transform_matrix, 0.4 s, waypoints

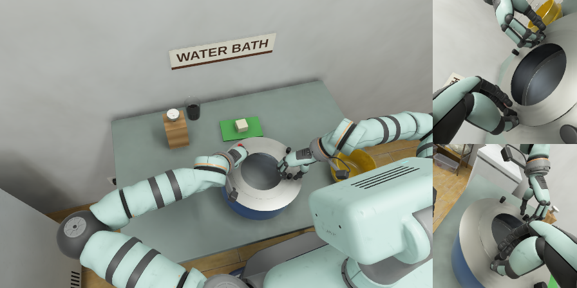R 340 -74 131, -15 6 -99, 49 87 -2, 19, tips 13 24 105, 18 55 105, 3 55 105. L 434 57 131, 24 -9 -97, -44 88 -19, 17, tips 13 -25 104, 18 -54 105, 3 -55 105. Base. Camera 93 252 870, 49 -19 -85, -34 -94 1
right matrix: -0.858 0.493 -0.145 0.340 0.491 0.870 0.055 -0.074 0.153 -0.024 -0.988 0.131; gripper: 0.019; thumb: 0.013 0.024 0.105; index: 0.018 0.055 0.105; middle: 0.003 0.055 0.105
left matrix: -0.865 -0.442 0.237 0.434 -0.472 0.877 -0.090 0.057 -0.168 -0.189 -0.967 0.131; gripper: 0.017; thumb: 0.013 -0.025 0.104; index: 0.018 -0.054 0.105; middle: 0.003 -0.055 0.105
base: 0.000 0.000 0.000

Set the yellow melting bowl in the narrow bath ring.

right matrix: -0.858 0.493 -0.145 0.340 0.491 0.870 0.055 -0.075 0.153 -0.024 -0.988 0.129; gripper: 0.018; index: 0.018 0.054 0.105
left matrix: -0.865 -0.442 0.236 0.435 -0.472 0.877 -0.089 0.055 -0.168 -0.189 -0.968 0.131; thumb: 0.013 -0.024 0.104; index: 0.018 -0.053 0.105
